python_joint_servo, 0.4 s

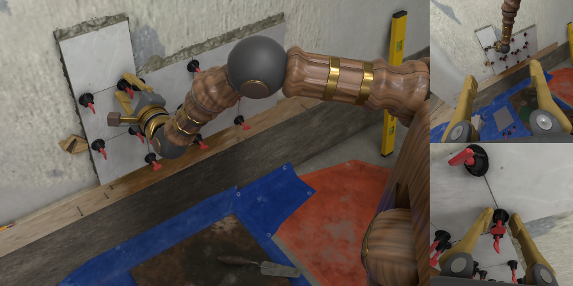R joints 104 -7 -13 76 -125 -62 -69, 670 -405 727, 71 -71 0, -40 -40 82, 32. L joints 131 40 9 136 93 -55 -15, 378 101 795, 40 -92 -7, -92 -39 -7, 100. Torso joints 158. Camera 303 345 1373, 15 -68 -72, -98 -20 0
right.servo_j([1.818, -0.116, -0.221, 1.324, -2.174, -1.084, -1.206])
right.gripper.move(0.032)
left.servo_j([2.284, 0.694, 0.150, 2.368, 1.619, -0.954, -0.254])
left.gripper.move(0.100)
torso.move(0.158)

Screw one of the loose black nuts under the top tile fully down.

right.servo_j([1.790, -0.174, -0.306, 1.304, -2.104, -1.024, -1.689])
left.servo_j([2.285, 0.694, 0.149, 2.368, 1.619, -0.954, -0.253])
